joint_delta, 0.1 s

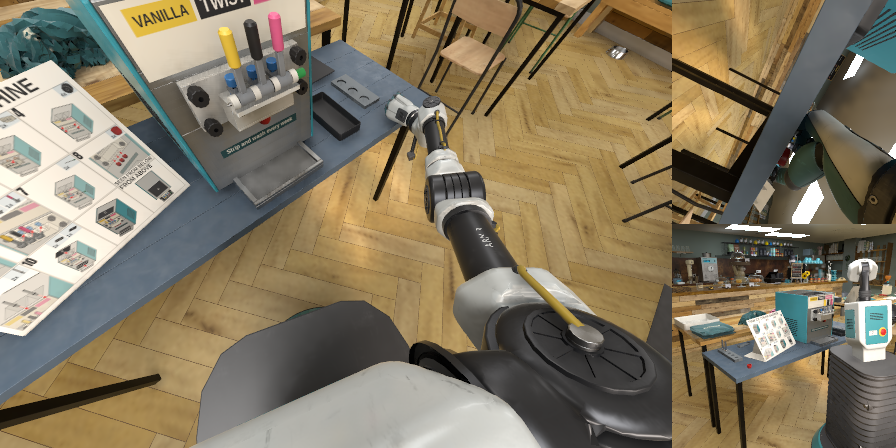R joints 62 30 34 86 -27 -152, 776 -529 732, 78 -57 -26, 59 80 0, 24, tips 15 20 124, 15 74 126, 6 44 74, -10 40 66, -22 39 60. Torso joints 178. Base. Head -20 52. Camera 161 -30 1245, 40 -21 -89, -33 -94 7

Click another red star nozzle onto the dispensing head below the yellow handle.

R501500500498499503498t500502500i500497500m500500500r500500500l500500500 B500500500
